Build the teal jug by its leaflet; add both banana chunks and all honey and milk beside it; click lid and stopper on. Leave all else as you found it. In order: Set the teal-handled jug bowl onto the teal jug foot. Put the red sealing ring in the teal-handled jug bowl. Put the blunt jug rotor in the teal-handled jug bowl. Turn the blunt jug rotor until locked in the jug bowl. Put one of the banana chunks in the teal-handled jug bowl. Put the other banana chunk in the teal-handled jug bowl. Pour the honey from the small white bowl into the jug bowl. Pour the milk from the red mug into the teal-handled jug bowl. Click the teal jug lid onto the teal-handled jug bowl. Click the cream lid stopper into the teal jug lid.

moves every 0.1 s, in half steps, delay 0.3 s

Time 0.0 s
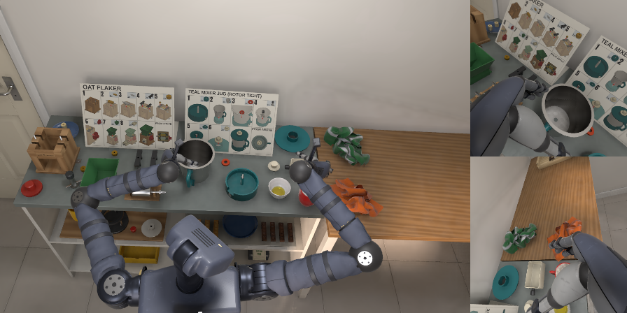C551 R583782470491556583594532488096t515488623i521606624m504606625r487607622l472604602e606769371 L464805487556566550576483438096t515512623i521394624m504394625r487393622l472396602e383797432

hold
R500496500 L500496500
R500488500e500488500 L500488500e500488500
R500478500e500476500 L500478500e500476500
R501468498e500466500 L500468500e500466500
R499458497e500460500 L499458497e500460500
R498448499e497454501 L499448497e502454501
R500450500e497454501 L500450500e502454501
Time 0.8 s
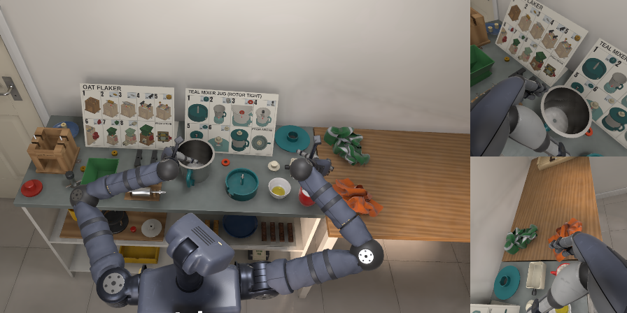C551 R583779471491556583594532488096t515488623i521606624m504606625r487607622l472604602e606766370 L464802487556566550576483438096t515512623i521394624m504394625r487393622l472396602e383795432

R500454500e498456499 L500454500e500456500
R500458500e500458500 L500458500e500458500
R500460500e500458500 L500460500e500460500
R500460500e500460500 L500460500e500460500
R498462499e500462500 L500462500e500460500
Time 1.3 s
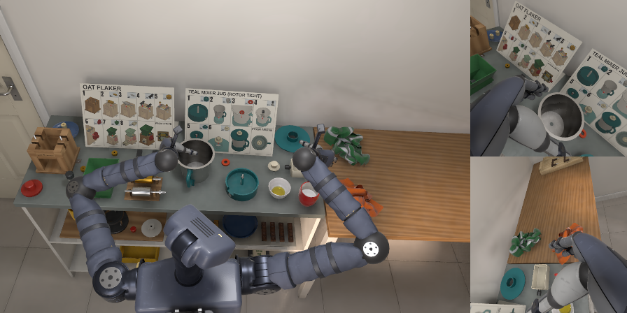C551 R583765470492556583594532488096t515488623i521606624m504606625r487607622l472604602e605754370 L464788487556566550576483438096t515512623i521394624m504394625r487393622l472396602e384782432

R498460499e500462500 L500460500e500460500
R500462500e500462500 L500462500e500462500
R500462500e500462500 L500462500e500462500
R500462500e500462500 L500462500e500462500
R500462500e500462500 L498460499e500462500
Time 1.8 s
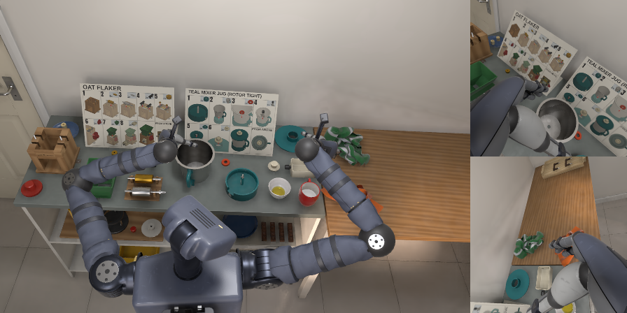C551 R583754470492556583594532488096t515488623i521606624m504606625r487607622l472604602e605743370 L464776487556566550576483438096t515512623i521394624m504394625r487393622l472396602e384771432

R500462500e500462500 L498462499e500464500
R498462499e500462500 L500464500e500464500
R498462499e500462500 L500464500e500462500
R500464500e502464501 L500462500e500462500
R500468500e502466501 L501466498e500464500
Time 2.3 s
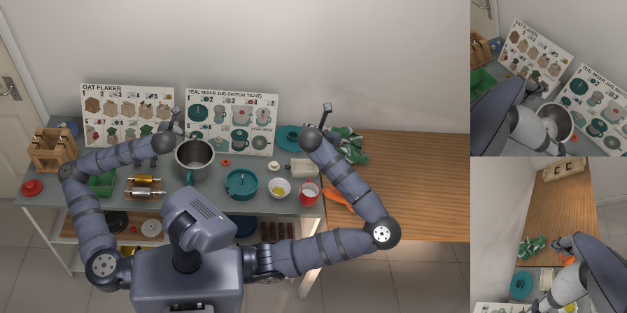C551 R583744471492556583594532488096t515488623i521606624m504606625r487607622l472604602e605732370 L464767487556566550576483438096t515512623i521394624m504394625r487393622l472396602e384761432

R500474500e504470500 L501474498e498470499
R500484500e504480500 L500484500e497480501
hold
hold
hold
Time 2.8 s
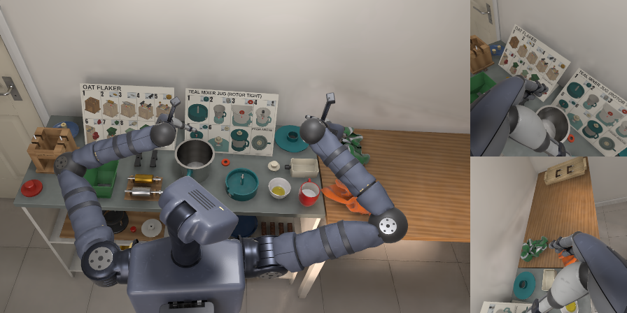C551 R583735470491556583594532488096t515488623i521606624m504606625r487607622l472604602e605722371 L464758487556566550576483438096t515512623i521394624m504394625r487393622l472396602e383751432

hold
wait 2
R498502499499498502500
R493512501498496508500
R485522504498494517500e505510498
R477532506497492523500e506512496 L500500500
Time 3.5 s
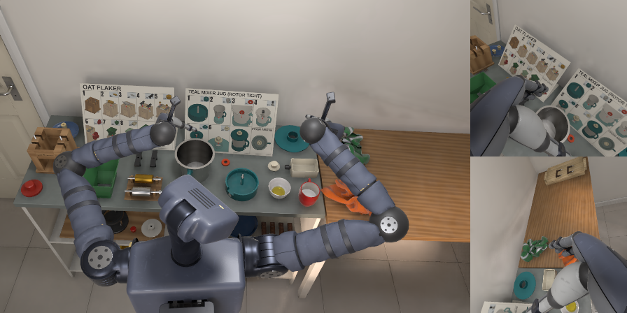C551 R583735470491556583594532488096t515488623i521606624m504606625r487607622l472604602e606722371 L464757487556566550576483438096t515512623i521394624m504394625r487393622l472396602e383750432

R469538505496488530500e510520498
R458542504495486538500e514528498
R449546504496484545500e515532501
R441546502494484553500e516536499
R429540498495482560500e515542501
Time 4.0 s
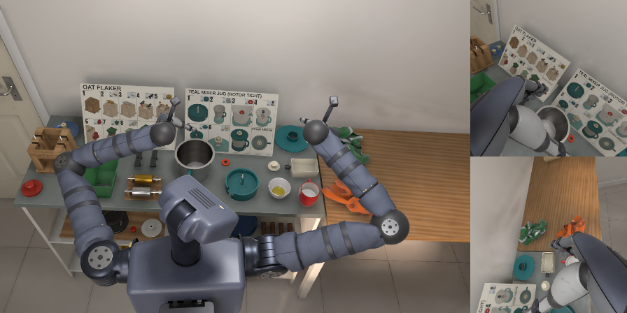C551 R577742471476555580587548493096t515488623i521606624m504606625r487607622l472604602e608725370 L464757487556566550576483438096t515512623i521394624m504394625r487393622l472396602e383750432

R421530497496484567500e517548502
R415518496494486575500e518552504
R415504496493488581500e517558506
R418488495492490588500e514562507
R426474497489494593500e513568509
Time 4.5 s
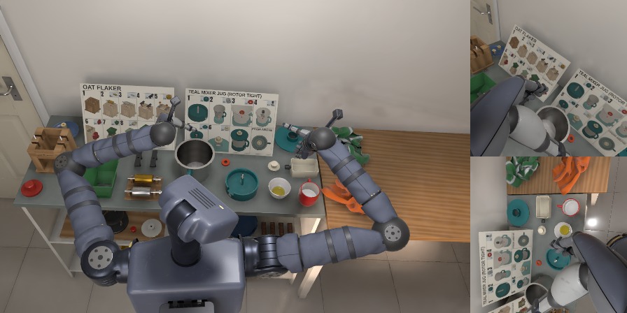C551 R560752472443538573557582501096t515488623i521606624m504606625r487607622l472604602e612736371 L464757487556566550576483438096t515512623i521394624m504394625r487393622l472396602e383750432

R439460501486498596500e510566512
R454452506481500598500e507572517
R472452515475504599500e503574517
R489458526470508601500
R503468535463510598500e497574523
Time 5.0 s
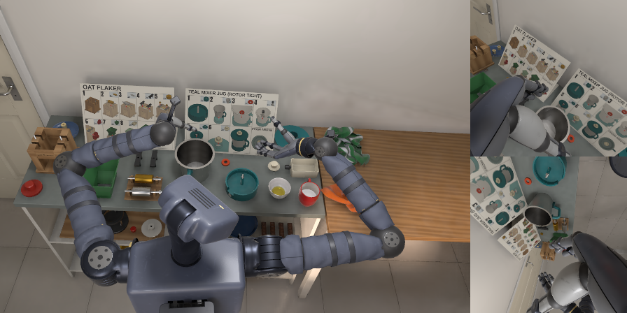C551 R536746471428481567468595493096t515488623i521606624m504606625r487607622l472604602e615751373 L464757487556566550576483438096t515512623i521394624m504394625r487393622l472396602e383750432

R513484542455510594500e491572527
R516506548448510590500e485570530
R514532554440510584500e482568531
R503554553436508575500e482564531
R490572547433504567500e477558533
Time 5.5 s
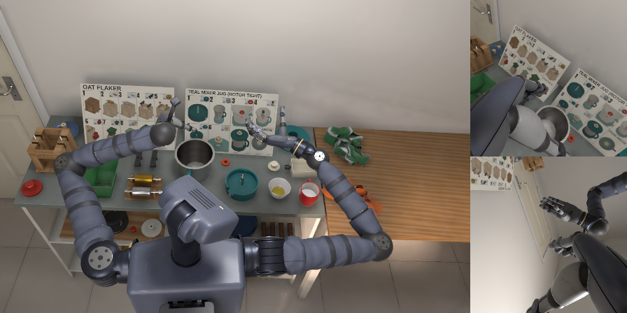C551 R536735479469456584406525479096t515488623i521606624m504606625r487607622l472604602e615770379 L464757487556566550576483438096t515512623i521394624m504394625r487393622l472396602e383750432

R475586537431500562500e475554532
R457606528422496557500e472554533
R442602514426492546500e470548534
R432598497430488537500e471540532
R425592480434486530500e472534529
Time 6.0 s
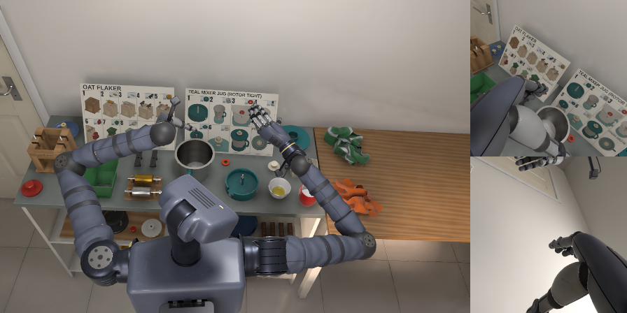C551 R536753493493503600414449495096t515488623i521606624m504606625r487607622l472604602e609787388 L464757487556566550576483438096t515512623i521394624m504394625r487393622l472396602e383750432

R424582469439484523500e473530527
R424570460444482519500e473526527
R428562455448480514500e477520524
R435550455457480510500e479516521
R444538455463482506500e482514518
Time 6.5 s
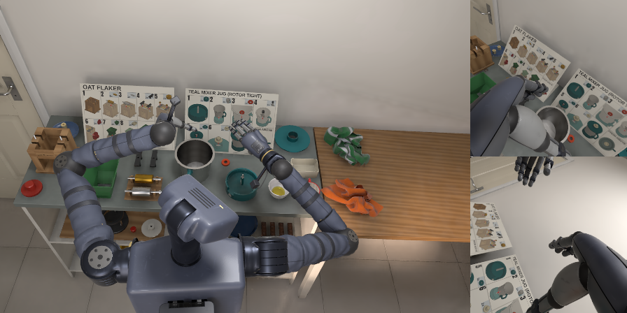C551 R519780491475555580434430527096t515488623i521606624m504606625r487607622l472604602e601798397 L464757487556566550576483438096t515512623i521394624m504394625r487393622l472396602e383750432

R454530457469484505500e484512514
R466522465476488504500
R477514475483492503500
R486508484490494502500
hold
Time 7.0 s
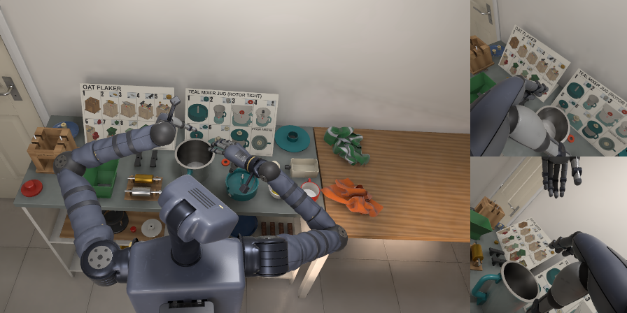C551 R499796477456579542434440545096t515488623i521606624m504606625r487607622l472604602e595803402 L464757487556566550576483438096t515512623i521394624m504394625r487393622l472396602e383750432

hold
R500500500
hold
R500500500t500502501i500498501m500497500r500498500l500498501
R498506508t500510501i500490501m500489500r500489500l500492504
R494516517t500511501i500489501m500488500r500488500l500492504
R487532531t500513500i500488500m500488500r500489500
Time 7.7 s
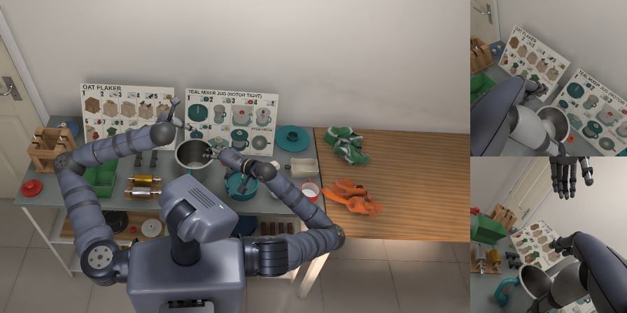C551 R495798472453582533433443547096t515488623i521606624m504606625r487607622l472604602e594804403 L464757487556566550576483438096t515512623i521394624m504394625r487393622l472396602e383750432

R482548549t500512500i500489500m500488500r500488500l501494503
R478560563t500513500i500488500m500488500r500488500l501487503
R475566568t500514500i500489500m500488500r500488500l500482502
R475566568t500512500i500489500m500488500r500488500l500486501
R476564566t500502500i500499500m500499500r500494500l500496500
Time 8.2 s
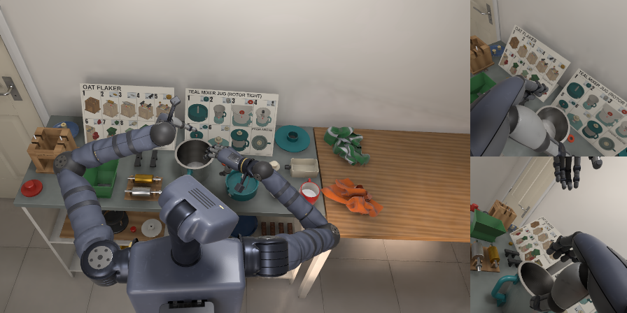C551 R492805479453582533433443547070t515504624i521589626m504590625r488590622l472595607e589807406 L464757487556566550576483438096t515512623i521394624m504394625r487393622l472396602e383750432

R480554555t501516497i500491499m500496499r500495500l500497500
R485538539t500502500i500495500m500496500r500497500
R491522522t500501500i500496500
R498508508t500510498i500494499m500497499
Rt500499500i500501500m500499500
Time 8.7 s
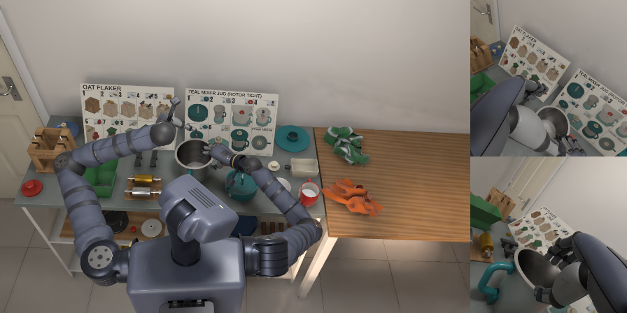C551 R486823497453582532433443547041t515520624i521576625m504577625r488575622l473577609e577813414 L464757487556566550576483438096t515512623i521394624m504394625r487393622l472396602e383750432

R500500500i500502500
R500500500
Rt500497501
hold
hold
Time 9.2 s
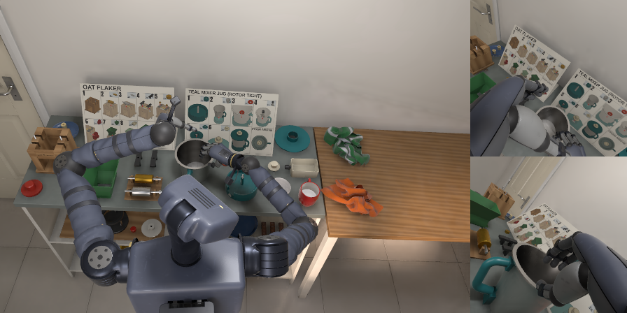C551 R485826501453582533433443547032t515524624i521572625m504572625r488573622l472575609e574814415 L464757487556566550576483438096t515512623i521394624m504394625r487393622l472396602e383750432

R500510500
R499524502
R498540504
R497554505
R496552504
R496542503
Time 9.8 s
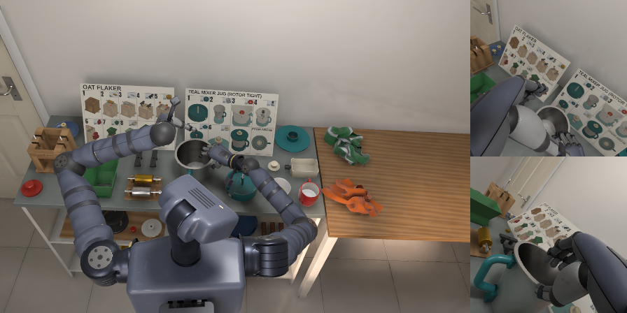C551 R485828501453582533433442547036t515521625i521572625m504572625r488573622l472575609e574815415 L464757487556566550576483438096t515512623i521394624m504394625r487393622l472396602e383750432

R497528501
R499514502
R500504500
R500502500
Rt500505500i500497500m500496500r500496500l500496500
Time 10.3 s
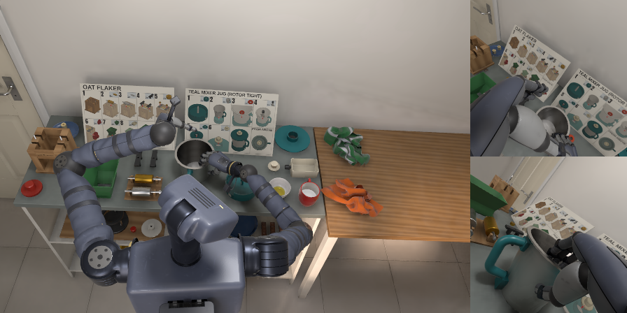C551 R484841502453582533433443547036t515521625i521573625m504572625r488573622l472575609e570819413 L464757487556566550576483438096t515512623i521394624m504394625r487393622l472396602e383750432

Ri500496500m500495500r500495500l500495500
Rt500505500i500496500m500495500r500495500l500495500
Rt500505500i500496500m500495500r500495500l500495500
Rt500505500i500496500m500495500r500495500l500495500
Rt500505500i500496500m500495500r500495500l500495500
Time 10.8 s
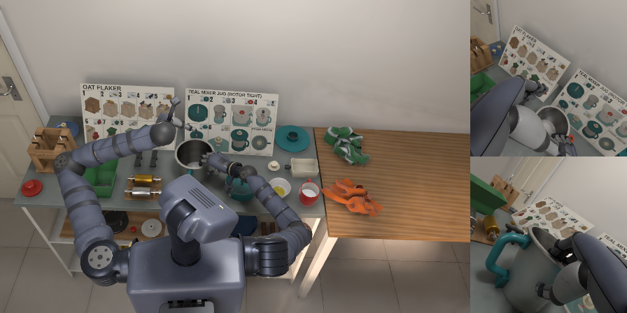C551 R484841502453582533433443547029t515525625i521570625m504569625r488570622l472572609e570819413 L464757487556566550576483438096t515512623i521394624m504394625r487393622l472396602e383750432

Rt500504500i500496500m500495500r500495500l500495500
Rt500505500i500496500m500495500r500495500l500495500
Rt500505500i500496500m500495500r500495500l500494500
Rt499505500i500496500m500495500r500495500l501500500
Rt499505500i500495500m500495500r500494500l500501500
